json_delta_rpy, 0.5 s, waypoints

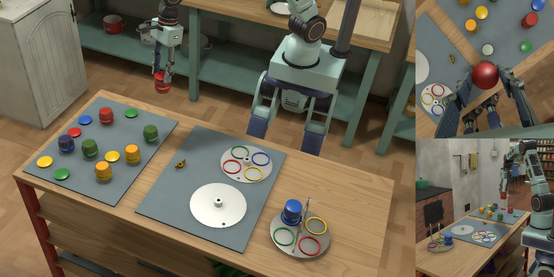R 460 -387 1105, 16 -7 -98, -41 -91 0, 53. Base. Camera 1589 257 1999, -68 -28 -68, -41 91 3

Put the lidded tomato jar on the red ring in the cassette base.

{"arm": {"position": {"x": 74.3, "y": 185.5, "z": 1.0}, "rotation": {"roll": 0.4, "pitch": 0.1, "yaw": 8.0}, "grip": 0.29}, "base": {"forward": 0.0, "left": -0.1, "turn_left": 0.0}}
